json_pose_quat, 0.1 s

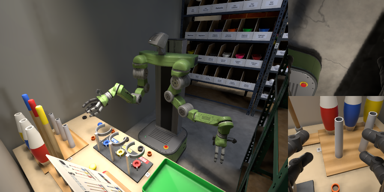R 663 -173 839, 92 -23 -32, -25 -97 0, 72, tips 18 -44 146, 18 44 147, -18 44 146, -18 -44 146. L 187 561 513, 0 0 -100, 95 33 0, 126, tips 18 74 147, 18 -74 147, -18 -74 147, -18 74 147. Base. Camera 1043 641 1341, -68 -57 -45, -63 78 -5
{"right": {"position": [0.663, -0.173, 0.839], "rotation": [0.073, 0.806, -0.101, 0.579], "gripper": 0.072, "thumb": [0.018, -0.044, 0.146], "index": [0.018, 0.044, 0.147], "middle": [-0.018, 0.044, 0.146], "ring": [-0.018, -0.044, 0.146]}, "left": {"position": [0.187, 0.561, 0.513], "rotation": [0.002, 0.580, 0.815, -0.001], "gripper": 0.126, "thumb": [0.018, 0.074, 0.147], "index": [0.018, -0.074, 0.147], "middle": [-0.018, -0.074, 0.147], "ring": [-0.018, 0.074, 0.147]}, "base": [0.000, 0.000, 0.000]}

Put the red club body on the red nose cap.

{"right": {"position": [0.685, -0.218, 0.849], "rotation": [0.043, 0.784, -0.053, 0.616]}}
